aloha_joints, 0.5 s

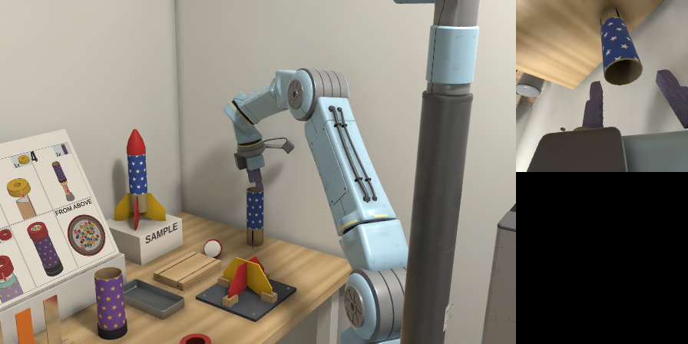R joints 37 40 11 74 -44 83 -96, 552 -342 170, -13 -16 -98, 78 -62 0, 60. Torso joints 455. Camera -258 825 660, 54 -78 -30, -82 -57 1
[0.646, 0.707, 0.187, 1.283, -0.764, 1.444, -1.683, 0.83, 0.455]

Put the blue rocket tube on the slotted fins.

[0.648, 0.748, 0.185, 1.319, -0.747, 1.353, -1.627, 0.83, 0.455]
